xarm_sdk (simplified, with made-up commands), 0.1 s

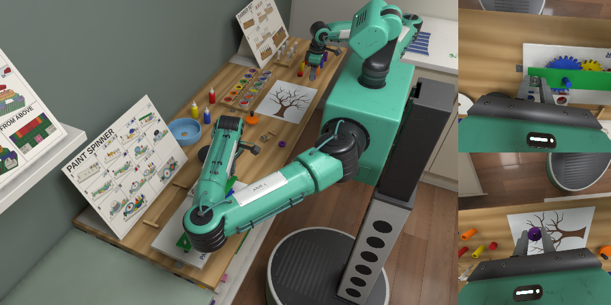R 325 -453 126, 0 0 -100, -9 100 0, 27. L 414 215 80, 0 0 -100, 12 99 0, 21. Base. Camera 0 1052 1050, 33 -66 -68, -90 -44 0
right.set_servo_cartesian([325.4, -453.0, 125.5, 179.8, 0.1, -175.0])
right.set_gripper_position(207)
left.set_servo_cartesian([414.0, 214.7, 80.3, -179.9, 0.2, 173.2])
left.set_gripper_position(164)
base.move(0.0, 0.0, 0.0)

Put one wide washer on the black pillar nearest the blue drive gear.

right.set_servo_cartesian([325.2, -452.8, 125.7, 179.8, 0.1, -175.0])
right.set_gripper_position(0)
left.set_servo_cartesian([413.2, 214.6, 77.9, -179.9, 0.2, 173.2])
left.set_gripper_position(2)
base.move(0.0, -0.1, 0.0)
